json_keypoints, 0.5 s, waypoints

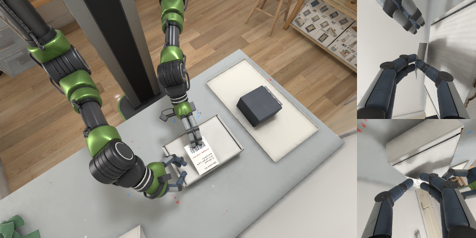R 598 -117 916, 8 65 -76, -92 34 20, 12, tips 0 -15 146, 12 14 146, -12 14 147. L 555 -28 918, 95 -25 -20, -20 5 -98, 0, tips 0 6 145, 12 -6 146, -12 -7 146. Base. Camera 667 -136 1497, -34 18 -92, 58 81 -6
{"right": {"points": [588.5, -194.8, 1007.1, 612.6, -122.8, 912.7, 582.9, -111.9, 919.0], "thumb": [0.0, -15.0, 145.8], "index": [11.5, 14.4, 146.5], "middle": [-11.5, 14.3, 146.6]}, "left": {"points": [441.2, 2.3, 942.4, 552.7, -27.7, 908.1, 556.6, -28.7, 927.6], "thumb": [0.0, 5.7, 144.8], "index": [11.5, -6.3, 146.4], "middle": [-11.5, -6.7, 146.2]}, "base": [0.0, 0.0, 0.000]}

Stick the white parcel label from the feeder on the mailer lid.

{"right": {"points": [587.8, -194.6, 1007.5, 612.1, -122.7, 913.2, 582.1, -111.6, 919.5], "thumb": [0.0, -15.2, 145.9], "index": [11.5, 14.7, 146.5], "middle": [-11.5, 14.5, 146.6]}, "left": {"points": [440.3, 1.7, 942.1, 549.8, -26.8, 900.9, 555.0, -28.1, 920.4], "thumb": [0.0, -6.5, 137.8], "index": [11.5, 5.1, 141.4], "middle": [-11.5, 4.1, 141.3]}, "base": [0.0, -0.2, 0.000]}
